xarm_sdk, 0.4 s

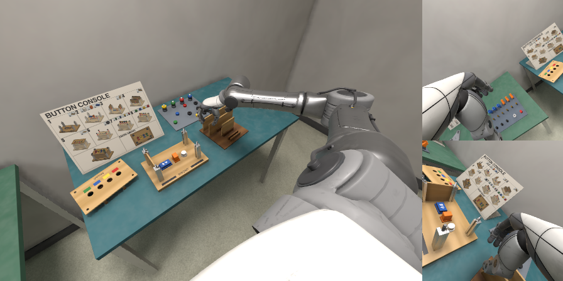R 625 -431 958, 5 4 -100, 87 49 7, 37, tips 14 24 134, 26 77 135, 7 78 136, -11 44 72. L 367 529 1380, 0 0 -100, -100 0 0, 104, tips 9 10 133, 25 -112 135, 7 -113 135, -11 -113 131. Base. Head -38 47. Camera 116 -49 1513, 54 -42 -73, -62 -79 0
right.set_servo_cartesian([624.9, -430.9, 957.6, 176.2, -0.6, 119.5])
right.set_gripper_position(300)
right.move_thumb(14.2, 24.4, 134.3)
right.move_index(25.6, 76.8, 135.5)
right.move_middle(7.0, 77.5, 135.6)
right.move_ring(-10.6, 43.6, 71.6)
left.set_servo_cartesian([366.5, 529.4, 1380.3, 180.0, -0.2, -90.1])
left.set_gripper_position(850)
left.move_thumb(8.8, 9.9, 133.1)
left.move_index(24.9, -112.5, 134.8)
left.move_middle(6.5, -112.6, 135.3)
left.move_ring(-11.4, -113.3, 131.3)
base.move(0.0, 0.0, 0.0)
head.move(-38.1, 47.0)

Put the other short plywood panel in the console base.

right.set_servo_cartesian([625.1, -541.3, 951.6, 176.6, 0.1, 99.1])
right.set_gripper_position(298)
right.move_thumb(14.2, 24.5, 134.3)
right.move_index(25.6, 76.5, 135.6)
right.move_ring(-10.6, 43.5, 71.8)
left.set_servo_cartesian([366.9, 529.4, 1380.2, 179.9, -0.1, -90.1])
base.move(-0.1, 0.1, 0.0)
head.move(-38.0, 47.0)
